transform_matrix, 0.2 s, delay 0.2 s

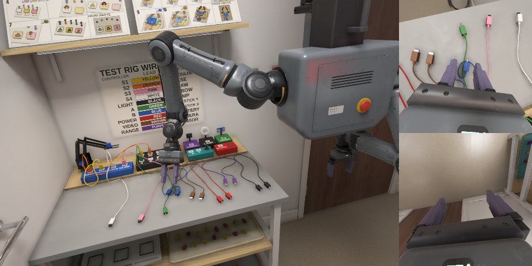R 175 -260 691, 0 0 -100, 0 100 0, 94. L 143 578 860, -51 24 -83, 43 90 0, 40. Base. Camera -687 553 1431, 90 -13 -41, -19 -98 -10
right matrix: -1.000 0.000 0.000 0.175 0.000 1.000 0.000 -0.260 0.000 0.000 -1.000 0.691; gripper: 0.094
left matrix: -0.747 0.430 -0.506 0.143 0.355 0.903 0.243 0.578 0.562 0.002 -0.827 0.860; gripper: 0.040
base: 0.000 0.000 0.000

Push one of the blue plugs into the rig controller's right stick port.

left matrix: -0.713 0.430 -0.554 0.146 0.340 0.903 0.263 0.585 0.613 -0.001 -0.790 0.833; gripper: 0.024
